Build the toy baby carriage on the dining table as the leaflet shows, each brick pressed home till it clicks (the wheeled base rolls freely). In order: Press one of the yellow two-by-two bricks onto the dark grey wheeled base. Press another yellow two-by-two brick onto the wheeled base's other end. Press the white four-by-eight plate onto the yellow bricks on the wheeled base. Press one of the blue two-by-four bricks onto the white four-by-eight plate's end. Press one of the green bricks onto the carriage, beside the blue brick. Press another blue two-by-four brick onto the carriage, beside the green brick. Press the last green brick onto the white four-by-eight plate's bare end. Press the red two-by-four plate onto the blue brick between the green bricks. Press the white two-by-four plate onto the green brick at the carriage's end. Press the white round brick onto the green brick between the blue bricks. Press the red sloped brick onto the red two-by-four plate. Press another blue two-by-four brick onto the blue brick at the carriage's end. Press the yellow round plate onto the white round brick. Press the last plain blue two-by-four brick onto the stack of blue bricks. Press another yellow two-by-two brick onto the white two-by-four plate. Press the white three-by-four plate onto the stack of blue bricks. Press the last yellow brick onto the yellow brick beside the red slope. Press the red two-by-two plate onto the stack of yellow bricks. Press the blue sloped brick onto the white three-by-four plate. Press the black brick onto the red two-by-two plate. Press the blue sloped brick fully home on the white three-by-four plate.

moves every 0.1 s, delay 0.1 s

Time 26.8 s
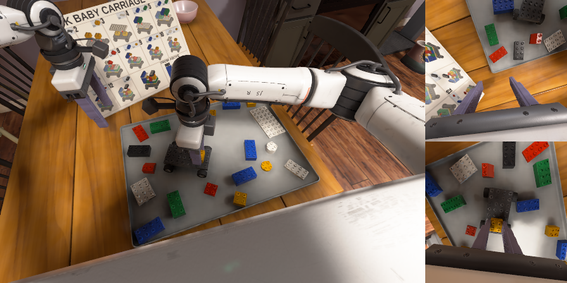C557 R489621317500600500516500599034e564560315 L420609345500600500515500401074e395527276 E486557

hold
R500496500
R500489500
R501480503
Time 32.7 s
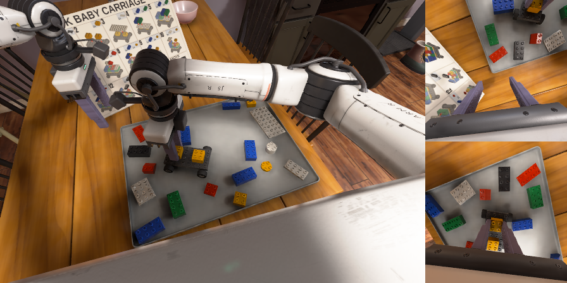C557 R473620319500600500516500599030e547558315 L420609345500600500515500401074e395527276 E486557

R500504500
R500505500
R501507500
R502508500
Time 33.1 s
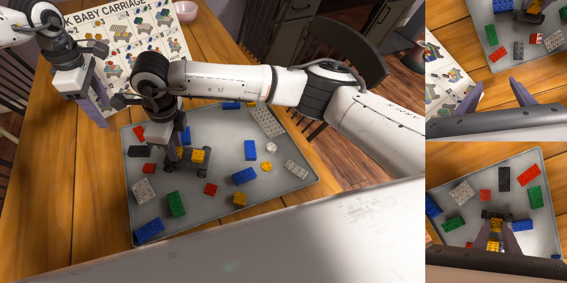C557 R472621320500600500516500599030e547559315 L420609346500600500515500401074e395527276 E486557

R502508500499500499500
R501507500
hold
R502504500500500500500
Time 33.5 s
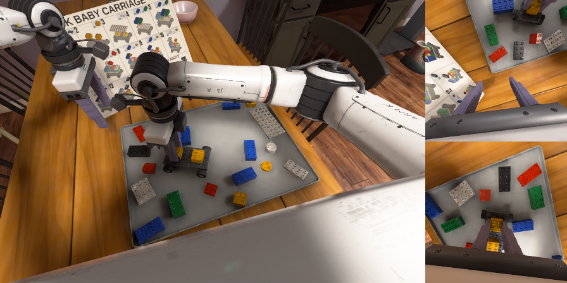C557 R472621320500600500516500599030e547559315 L420609346500600500515500401074e395527276 E486557

R502502500
R501501500
hold
hold
R501501500500500500514
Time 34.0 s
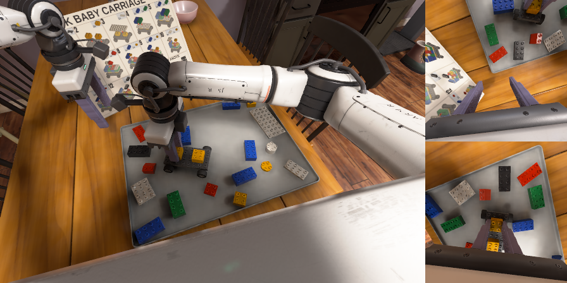C557 R473621319500600500516500599030e548559315 L420609345500600500515500401074e395527276 E486557

hold
hold
hold
hold
